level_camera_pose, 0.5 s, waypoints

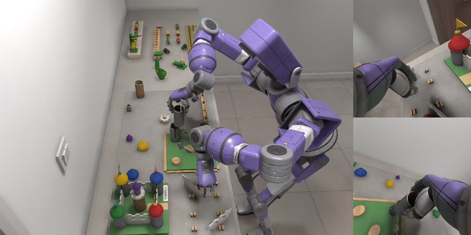R -4 920 993, 0 100 0, -90 0 43, 40, tips 15 18 124, 24 73 125, 7 73 125, -10 43 56. L 82 1007 640, -1 100 0, -18 0 98, 14, tips 15 -32 124, 24 -61 125, 6 -61 125, -10 -40 66. Base. Camera 1976, -1 69 72, 100 2 0
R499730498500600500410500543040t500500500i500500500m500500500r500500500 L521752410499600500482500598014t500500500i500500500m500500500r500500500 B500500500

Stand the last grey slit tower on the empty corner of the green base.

R495747469500600500400500508025t501516497i499492498m500492498 L535754393500600500443500582014
